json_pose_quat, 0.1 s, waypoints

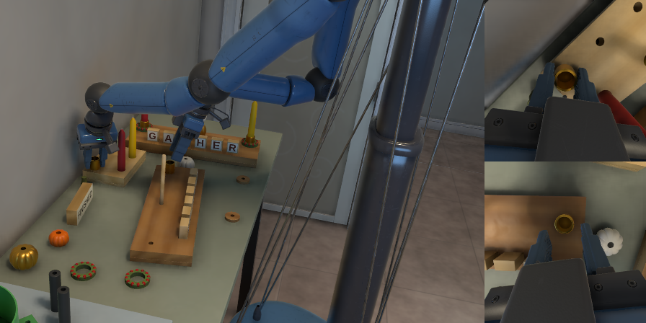R 428 -40 94, 31 12 -94, 37 -93 0, 41. L 638 18 50, 19 -25 -95, -80 -60 0, 29. Base. Camera 61 1308 803, 12 -88 -46, -98 -19 11
{"right": {"position": [0.428, -0.040, 0.094], "rotation": [0.030, -0.968, -0.185, -0.166], "gripper": 0.041}, "left": {"position": [0.638, 0.018, 0.050], "rotation": [0.069, 0.883, -0.443, 0.142], "gripper": 0.029}, "base": [0.000, 0.000, 0.000]}

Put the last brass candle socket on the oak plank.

{"right": {"position": [0.428, -0.040, 0.095], "rotation": [0.028, -0.968, -0.186, -0.166]}, "left": {"position": [0.637, 0.018, 0.051], "rotation": [0.071, 0.883, -0.442, 0.140], "gripper": 0.018}}
